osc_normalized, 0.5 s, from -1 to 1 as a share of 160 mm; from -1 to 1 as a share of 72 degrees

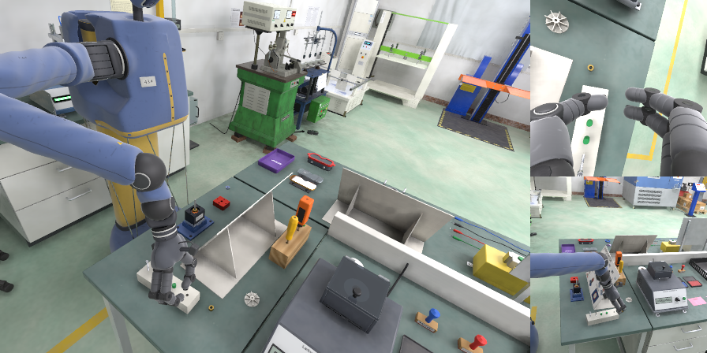R 871 -502 102, 41 -11 -90, 24 -94 23, 24, tips 0 -28 159, 15 19 160, -15 19 160. Base. Camera 1223 -786 826, -40 72 -57, 80 57 15

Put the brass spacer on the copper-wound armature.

[0.136, 0.054, -0.072, 0.015, 0.013, 0.000, 0.78, 0.000, 0.045, -0.001, 0.000, 0.003, -0.007, 0.000, -0.005, -0.001, 0.000, 0.000, -0.001]
